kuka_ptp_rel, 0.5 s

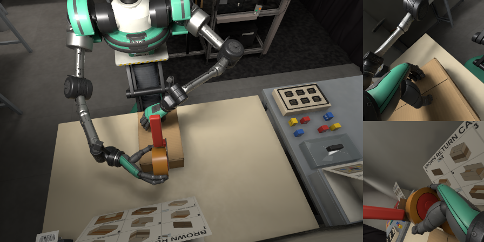R joints 60 16 -42 52 126 -44 8, 666 27 1025, -19 98 0, 98 19 -6, 96, tips 14 -8 123, 20 112 120, 3 113 122, -13 110 121, -28 105 101. L joints 74 42 -74 104 95 -64 -37, 441 26 918, 0 0 -100, 3 100 0, 53, tips 16 -15 124, 21 -83 125, 4 -83 125, -12 -86 122, -27 -88 109. Torso joints 259. Base. Camera 924 60 1711, -50 9 -86, 17 98 0

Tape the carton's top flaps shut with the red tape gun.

R: PTP_REL {A1 -1.35, A2 1.40, A3 0.11, A4 3.84, A5 -0.38, A6 1.12, A7 0.84}
R: GRIP(90.1)
R: SET_ring({ring_x -0.1, ring_y -1.8, ring_z 0.8})
R: SET_little({little_x -0.1, little_y 0.9, little_z 0.1})
L: PTP_REL {A1 0.00, A2 -0.06, A3 0.01, A4 -0.15, A5 0.06, A6 -0.03, A7 -0.10}
L: GRIP(58.8)
